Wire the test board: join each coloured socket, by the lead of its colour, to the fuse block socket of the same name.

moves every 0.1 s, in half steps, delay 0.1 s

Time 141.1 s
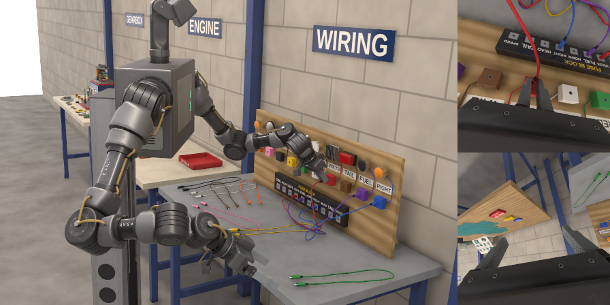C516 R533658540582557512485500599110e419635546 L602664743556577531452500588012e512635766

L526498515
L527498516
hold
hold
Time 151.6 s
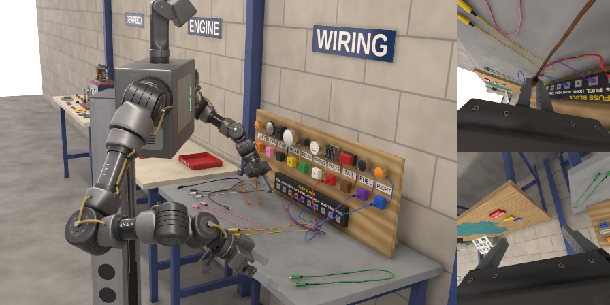C516 R533658540582557512485500599110e419635546 L550681755549569447568508573011e465607817

L570466446498458499500
L563468449500458500500
L558468453501458498500
L553468457503458499500
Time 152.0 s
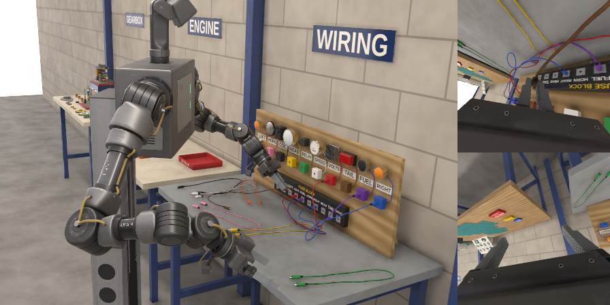C516 R533658540582557512485500599110e419635546 L564674744562568462545509589011e470619809

L547470460503458502500
L541472462502458504500
L533472464502458504500
L524476468504460505500
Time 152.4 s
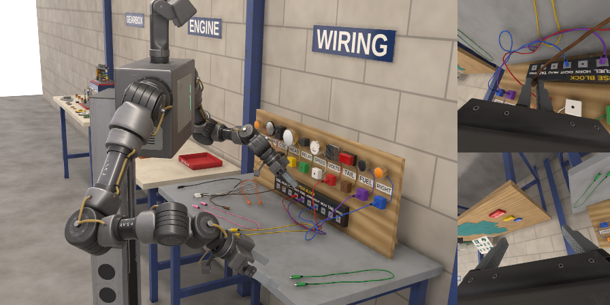C516 R533658540582557512485500599110e419635546 L573668736570569482518508598011e480630797

L520478470504460505500
L517480471504460505500
L513488470505460508500
L506498471504458509500
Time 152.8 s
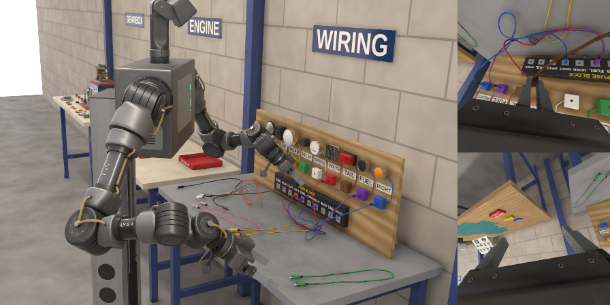C516 R533658540582557512485500599110e419635546 L578663730570571502491506599011e491640779

L498512468506458510500
L494520471506460510500
L493542477504468509500
L494560483500476507500
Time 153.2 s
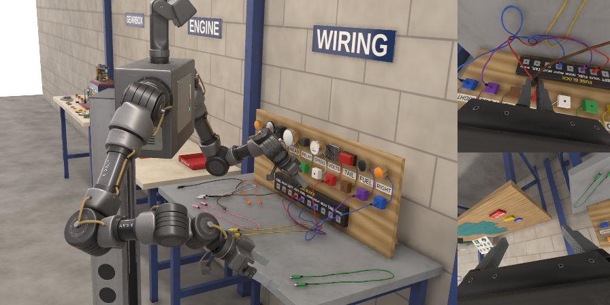C516 R533658539582557512485500599110e419635546 L578664724562575523464502593011e495649753

L506576494501486503500
L518586501499494502500
L537588520499496502500
L551586531498498503500
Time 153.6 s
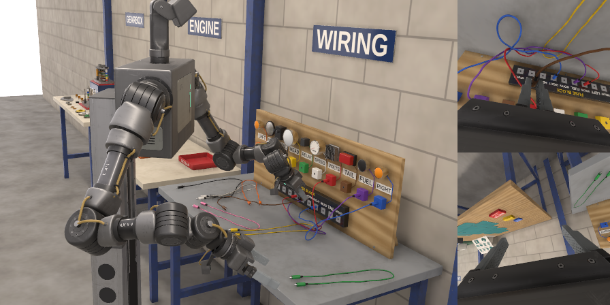C516 R533658539582557512485500599110e419635546 L579678721557576531453500588011e505642759

L567578540
L574568540
L571554533
L561542523
